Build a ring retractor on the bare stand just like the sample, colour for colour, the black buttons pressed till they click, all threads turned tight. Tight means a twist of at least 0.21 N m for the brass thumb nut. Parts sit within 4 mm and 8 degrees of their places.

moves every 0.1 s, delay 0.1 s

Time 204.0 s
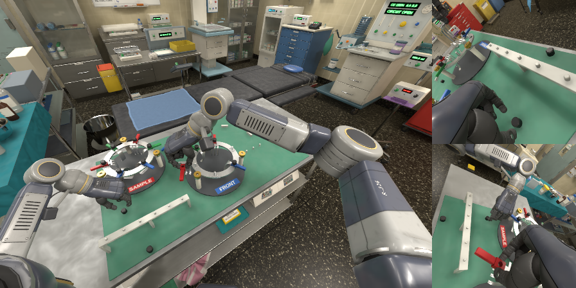C543 R473596340500600500400500510004t515533624i516558625m507545563r490542556l478542551e572559315 L414637324500600500403500476017t515476625i515430625m506457574r490459566l478461559e390607249

R508495523500534500500e505479498
R508498523500533500500e503480498
R508505522500533500500e498483499
R507514522501533501500
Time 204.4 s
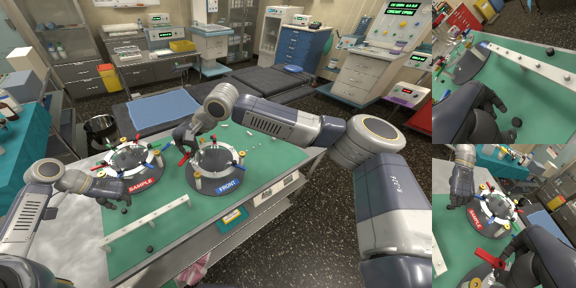C543 R477596352500600499421501562004t515533624i516558625m507545562r490542556l478542551e573551314 L414637324500600500403500476017t515476625i515430625m506457574r490459566l478461559e390607249

R506529520501530501500
R506542516500525500500
R504541509500515500500e492513503
R502530503500506500500
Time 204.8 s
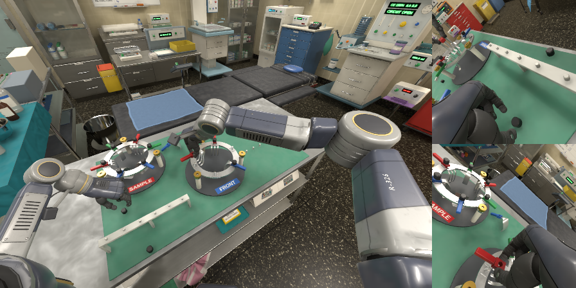C543 R479609359500600500447500585004t515533624i516558625m507545562r490542556l478542551e569554315 L414637324500600500403500476017t515476625i515430625m506457574r490459566l478461559e390607249

R501515499
R501505498
hold
hold
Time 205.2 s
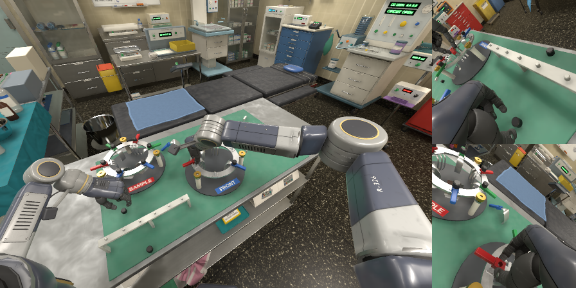C543 R479615360500600500449500586004t515533624i516558625m507545562r490542556l478542551e569555315 L414636324500600500403500476017t515476625i515430625m506457574r490459566l478461559e390607249

hold
hold
L501499498
L501498496
L501498495
